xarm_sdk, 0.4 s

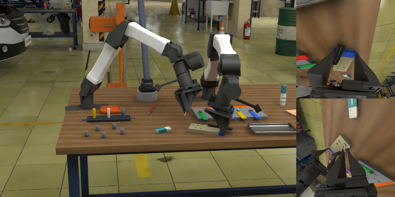R 406 52 72, 47 19 -86, -81 -30 -50, 11. L 516 177 20, -11 -22 -97, 84 -55 3, 59. Camera 1838 -480 574, -93 24 -29, 25 97 1
right.set_servo_cartesian([406.0, 52.2, 71.8, -149.7, 0.6, -69.5])
right.set_gripper_position(119)
left.set_servo_cartesian([515.7, 176.6, 19.8, 178.2, 14.4, 56.4])
left.set_gripper_position(672)

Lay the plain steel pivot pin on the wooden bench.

right.set_servo_cartesian([398.6, 43.3, 66.9, -152.4, -11.7, -58.8])
right.set_gripper_position(6)
left.set_servo_cartesian([516.9, 176.4, 21.1, 177.9, 14.2, 56.4])
left.set_gripper_position(559)
